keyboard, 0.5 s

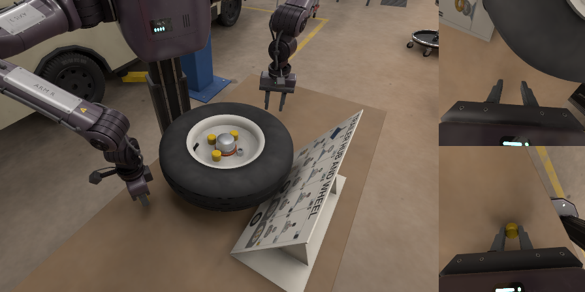R -253 628 412, 0 100 0, -46 0 89, 26. L 173 518 707, 0 100 -1, -97 0 24, 38. Base. Camera 664, -3 71 71, 100 4 0

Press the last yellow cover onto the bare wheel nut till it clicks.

R> d20 r121 w5 e10 x11
